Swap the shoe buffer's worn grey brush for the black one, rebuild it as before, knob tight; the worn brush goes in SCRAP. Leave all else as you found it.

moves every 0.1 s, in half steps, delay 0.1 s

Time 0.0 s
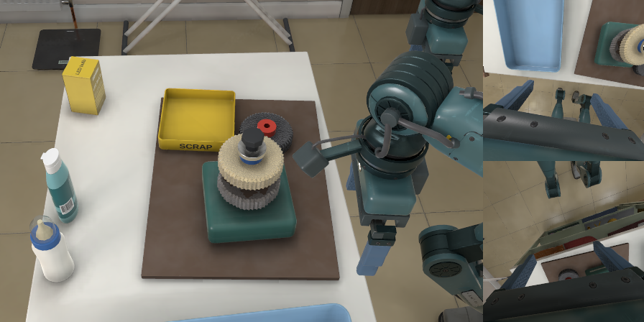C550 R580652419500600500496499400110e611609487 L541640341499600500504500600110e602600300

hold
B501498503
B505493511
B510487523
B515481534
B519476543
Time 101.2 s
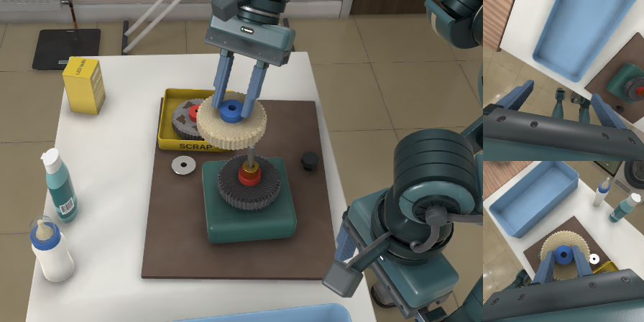C550 R505641389478585452408499540035e540610485 L541640317499600499459500591110e614599308

R520520491
R504520499
R500514500
hold
hold
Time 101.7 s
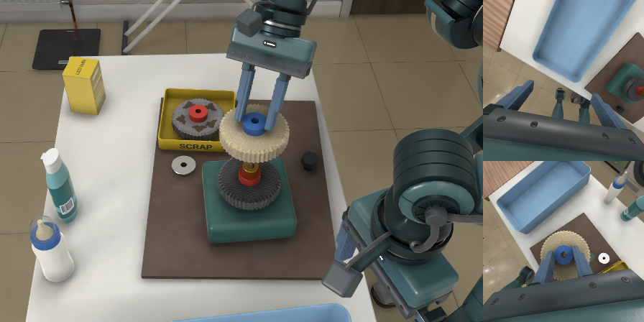C550 R511644387481585451407501537035e540610485 L540640317499600499459500591110e614600308

R499500501
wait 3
R500502500
R499506501
R499508501500500503500
R500510500
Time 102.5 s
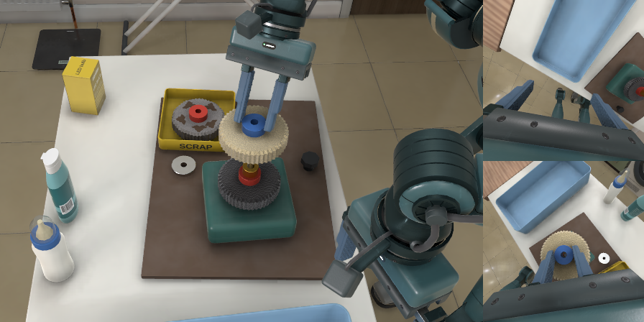C550 R511645387481585451407501537035e540610486 L540640317499600499459500591110e614600308

R500510500500500500500
R499510499
R499508499
R500504500
hold
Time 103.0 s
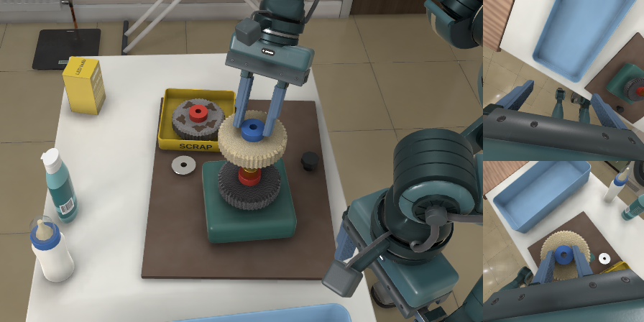C550 R510648387481585451407500537035e540611486 L540640317499600499459500591110e614600308

hold
R500516500
R500536500
R500548500
R500550500
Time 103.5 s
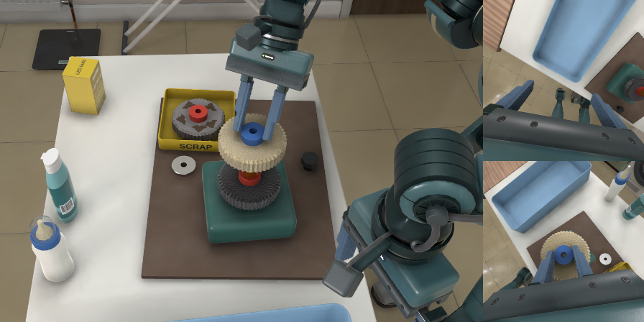C550 R511651387480585451407500537035e539613486 L541640317499600499459500591110e614600308

R500536500
R500524500
R500514500
R500508500
R500504500
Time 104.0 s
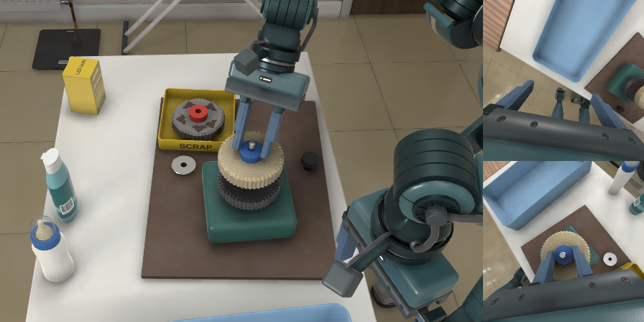C550 R510660387480585451407500537035e538616487 L540640317499600499459500591110e614600308

R500502500500500500514
hold
hold
hold
hold
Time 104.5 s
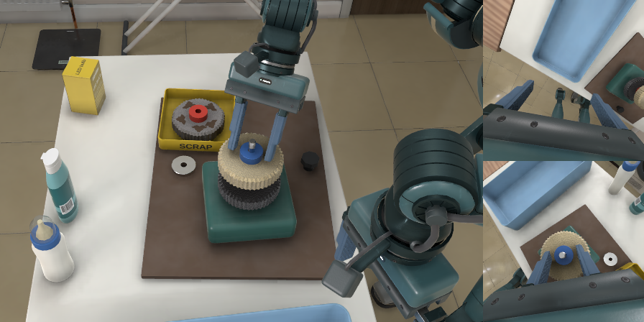C550 R510661387480585451407500537049e538617487 L540640317499600499459500591110e614600308

hold
R500478500
R496456501500498500513
R480446515500494500500
R461452532500488500500
R439474549500486500500
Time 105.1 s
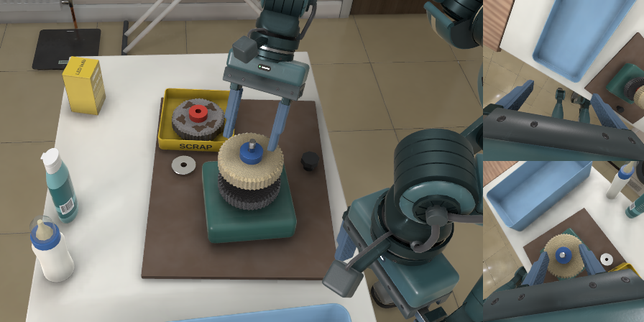C550 R509653388481585451406500535062e539615487 L541640317499600499459500591110e614600308

R426502559500484500500e500518520
R423530559500484500500
R429552556500482500500
R443574548500482500500
R455588538500484500500
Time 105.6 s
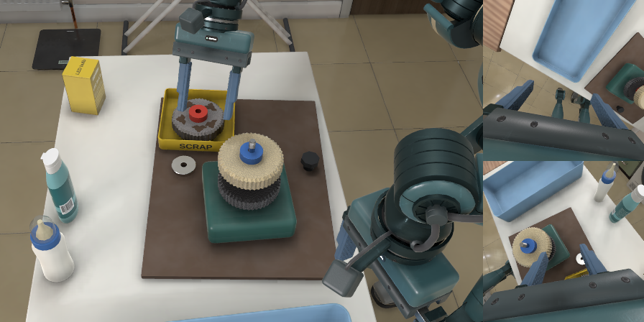C550 R491656402489585448402500521062e539621492 L541640317499600499459500591110e614599308

R469596526500484500500
R481600517500484500500
R490592510501486501500
R494576506501488501500
R499552501500492500500
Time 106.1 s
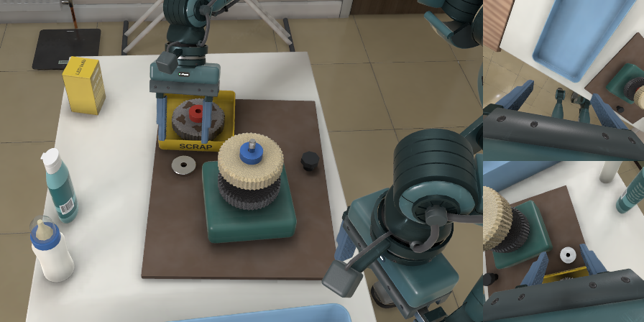C550 R483680409497585447400500507062e537633492 L540640317499600499459500591110e614599308

R499534501500496500500
R500518500
R500510500
hold
hold
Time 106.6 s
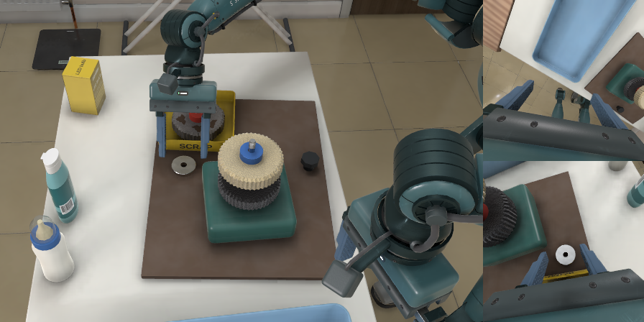C550 R483689409499585447400500502062e536637491 L540640317499600499459500591110e614599308

hold
R500516500e499500499
R501530499e499504499
R501532499
R500524500
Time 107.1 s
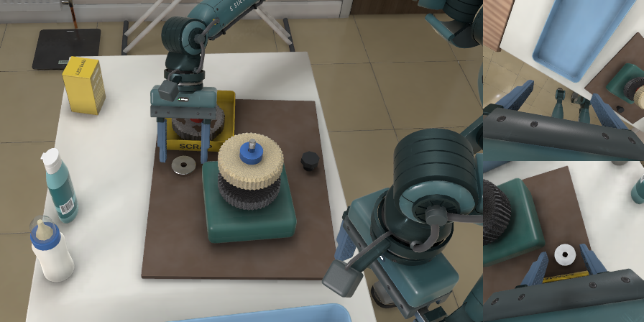C550 R483693409499585447400500502062e536638491 L540640317499600499459500591110e614599308

R500516500
R500510500
hold
hold
R500500500500500500478
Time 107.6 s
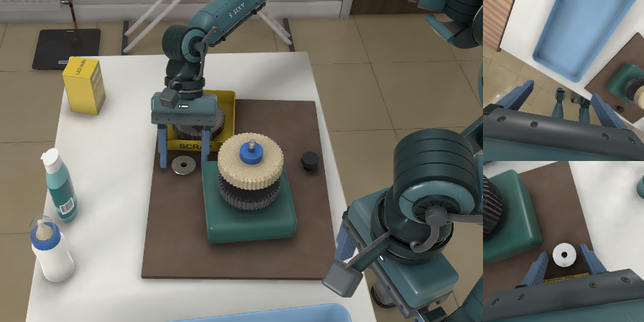C550 R483696409499585447400500502062e536640490 L540640317499600499459500591110e614599308

hold
hold
hold
hold
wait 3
R500478500
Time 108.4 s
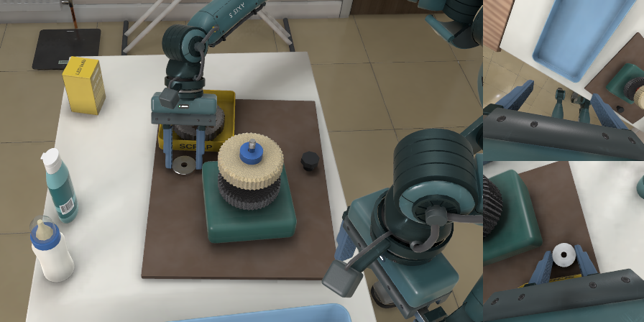C550 R483696409499585447400500502043e536640490 L540640317499600499459500591110e614599308

R499454499500504500500
R499424499500508500500
R503408497500512500500
R506396494500516500500
R511396488500518500500
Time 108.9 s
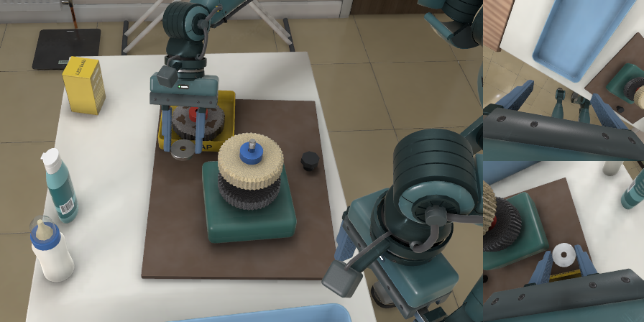C550 R483682409496585447400500508043e537634492 L540640317499600499459500591110e614599308

R522398480500516500500
R535406470500516500500e510452501
R553424457500516500500e510452498
R567440448500516500500e507454490
R572452442500516500500
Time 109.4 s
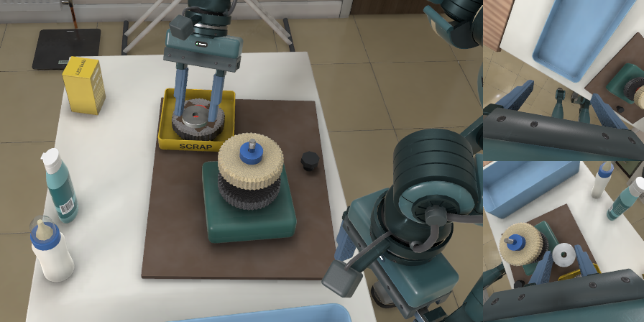C550 R491657402488585449403500523043e539621492 L540640317499600499459500591110e614599308

R574458441499516499500
R567472448499516499500
R554488458500512500500
R533506474500506500500
R517518488
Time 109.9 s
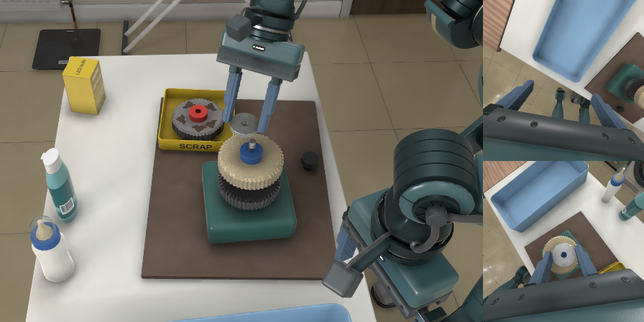C550 R509648389481585451407500536043e540612487 L541640317499600499459500591110e614599308

R504518499
R500512500
hold
hold
hold
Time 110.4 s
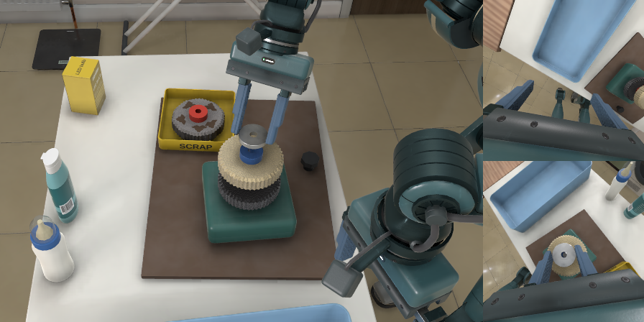C550 R511651387480585451407500537043e539613486 L540640317499600499459500591110e614599308

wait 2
R500502500
R499506501
R499508501
R500508500
R500510500
R500510500
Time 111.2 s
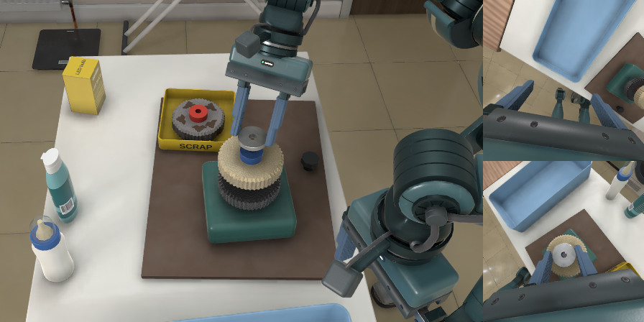C550 R511653387481585451407500537043e539613487 L540640317499600499459500591110e614599308

R500508500
hold
hold
hold
R500510500
R500518500
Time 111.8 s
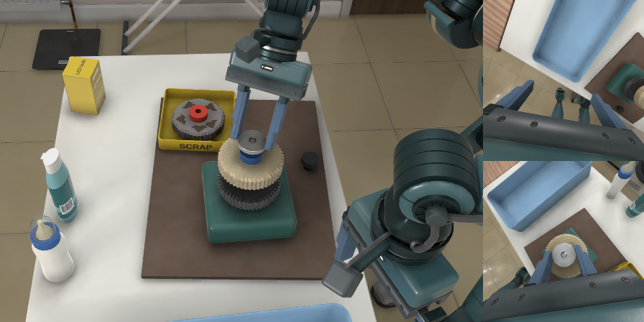C550 R511654387480585451407500537043e539614487 L540640317499600499459500591110e614599308

R500518500
R500512500
hold
R500512500501502499514
hold
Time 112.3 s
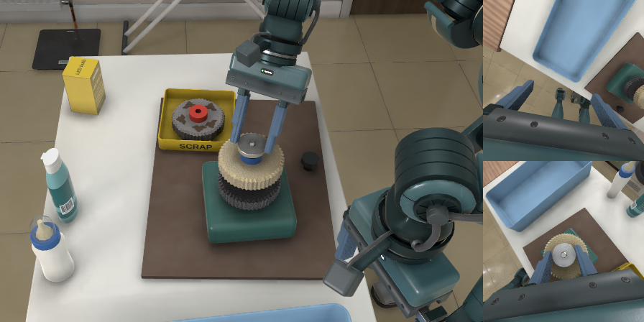C550 R511656387480584450407500537043e539615487 L541640317499600499460500591110e614599308

R500512500501500499500
R500502500
hold
hold
hold
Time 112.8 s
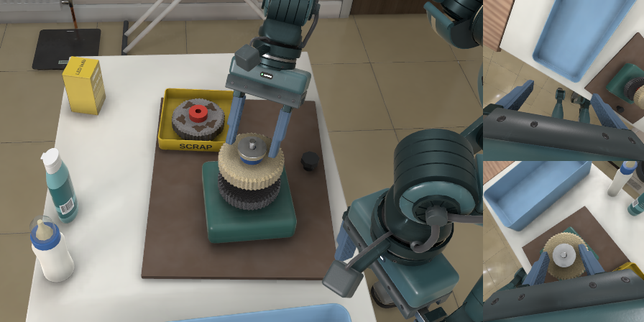C550 R511658387480585451407500537057e539616487 L541640317499600499459500591110e614599308

R503480503503496500500
R509462506507490498494
R527466518513480496500e507480501
R546486533517474494500e509486511
R555504541518470495500e509494520
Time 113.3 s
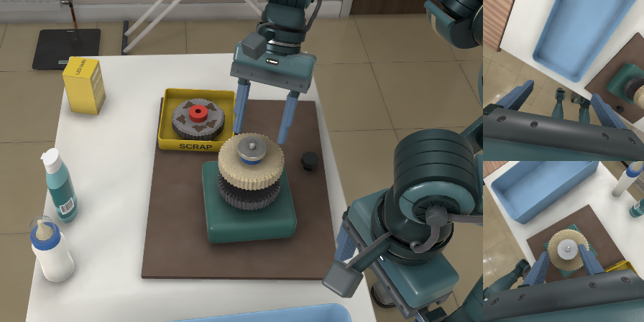C550 R515652390487588455404500528057e539613487 L540640317499600499459500591110e614599308

R557518541518468495500
R556526543521468495500
R553530543523470497500
R550536540521470498500
R546542536520468500500
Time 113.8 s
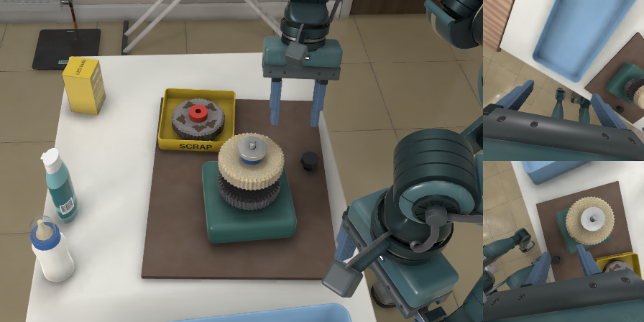C550 R529658401500595470400500500051e541613491 L540640317499600499459500591110e614599308

R540548533521468501500
R535552530520470502500
R529558525518470504500
R520562522520470505500e493504485
R514564517520470505500
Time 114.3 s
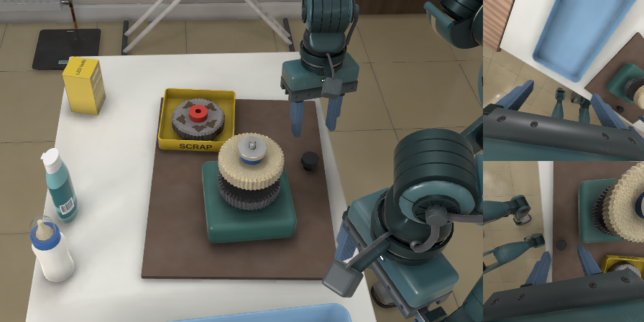C550 R539672409503599488404500471051e540616491 L540640317499600499459500591110e614599308

R509558511517472505500
R504546507511480505500
R501532504507490504500
R501518501
R500510500500498500500
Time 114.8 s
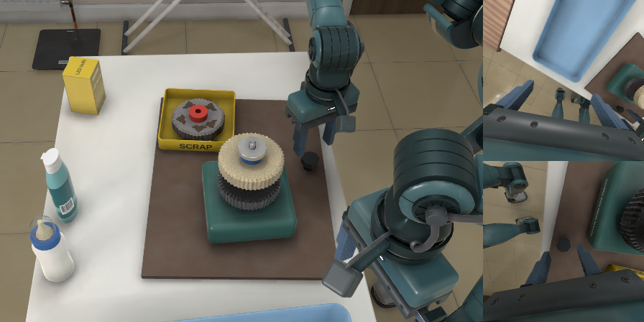C550 R540685412500600500411500454051e537618486 L540640317499600499459500591110e614600308

R500506500
R500502500
hold
hold
hold
R500520500500502500500
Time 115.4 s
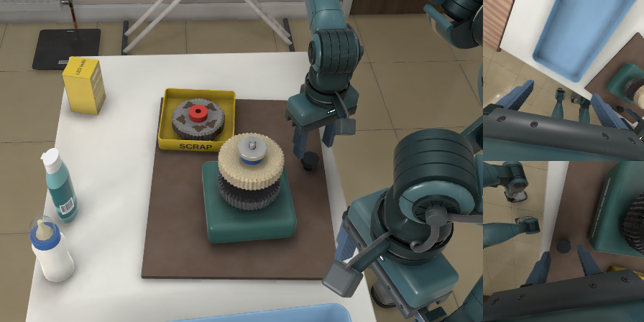C550 R540685412500600500411500454051e537619486 L540640317499600499459500591110e614600308

R500538500500504500500
R500540500500504500500
R500530500
R500520500500502500500
R500512500
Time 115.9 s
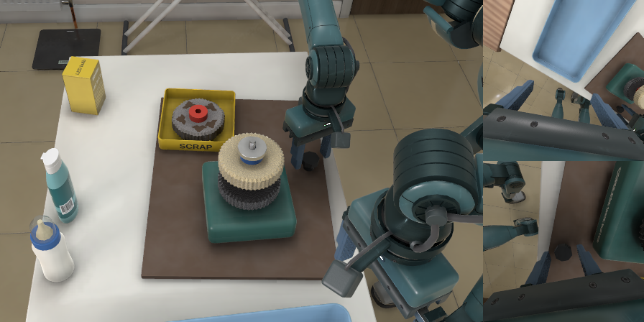C550 R540693412500600500410500456051e536622485 L540640317499600499459500591110e614600308

R500506500
hold
hold
R500500500500500500478
hold
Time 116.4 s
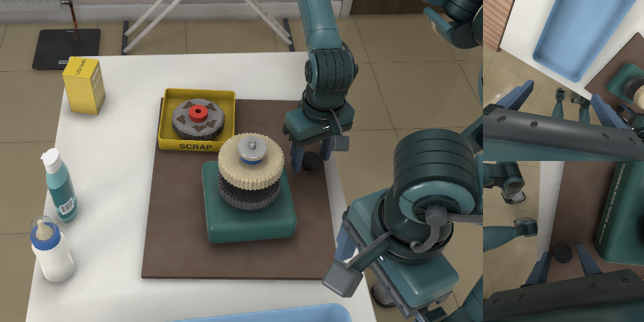C550 R540694412500600500410500457051e536623485 L540640317499600499459500591110e614600308

hold
hold
hold
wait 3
R500480500500498500500
R500462500500492500500
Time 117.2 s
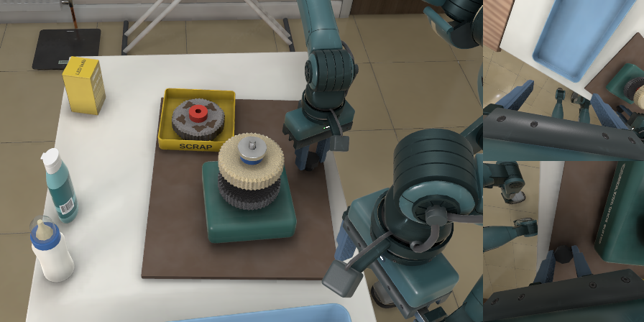C550 R540694412500600500410500457032e536623485 L540640317499600499459500591110e614600308

R499452499500480500500
R499452499500470500500
R497452497500464500500e507476501
R496454496500464500500
R494452494500464500500
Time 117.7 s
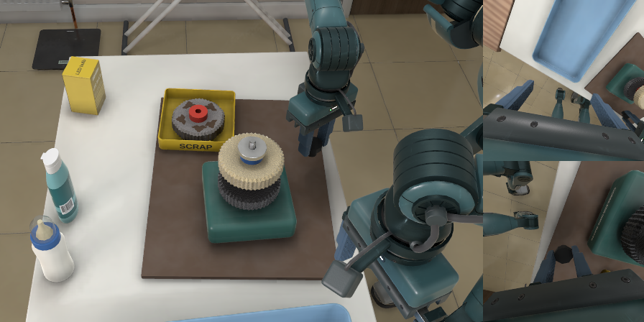C550 R540683412500600500420500439032e537619486 L540640317499600499459500591110e614600308

R491452494500464500500
R490456493501462499500
R487456490501462499500
R486456486500464500500
R483458486500464500500
